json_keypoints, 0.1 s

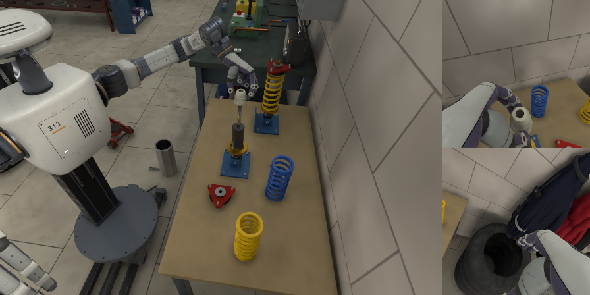R 546 -302 494, 0 0 -100, 100 0 0, 96, tips 15 -12 123, 21 106 124, 4 106 125, -13 107 122, -28 104 102. L 537 373 360, 22 -45 -87, -89 -45 1, 35, tips 15 -21 124, 24 -71 126, 7 -71 125, -10 -43 56, -22 -41 51. Base. Camera 838 -258 840, -35 59 -73, 86 52 0
{"right": {"points": [546.4, -302.4, 614.2, 488.4, -302.4, 494.2, 604.4, -302.3, 494.1], "thumb": [15.0, -12.0, 123.1], "index": [21.1, 105.6, 124.2], "middle": [4.0, 106.3, 125.3], "ring": [-12.5, 106.7, 121.6], "little": [-28.1, 104.4, 102.2]}, "left": {"points": [511.1, 427.5, 464.3, 512.4, 360.9, 360.7, 561.8, 385.8, 360.1], "thumb": [14.7, -20.9, 124.2], "index": [23.9, -71.0, 125.6], "middle": [6.7, -71.3, 124.8], "ring": [-9.9, -43.1, 55.8], "little": [-21.7, -41.3, 51.2]}, "base": [0.0, 0.0, 0.000]}

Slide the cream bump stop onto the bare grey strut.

{"right": {"points": [546.5, -302.6, 614.1, 488.4, -302.6, 494.1, 604.4, -302.5, 494.0]}, "left": {"points": [511.1, 427.5, 436.3, 518.8, 364.1, 332.7, 555.3, 382.5, 332.2], "thumb": [16.6, -38.8, 120.2], "index": [22.5, -61.2, 123.5], "middle": [6.4, -62.7, 122.2], "ring": [-10.2, -42.5, 56.0], "little": [-21.1, -41.0, 51.6]}}
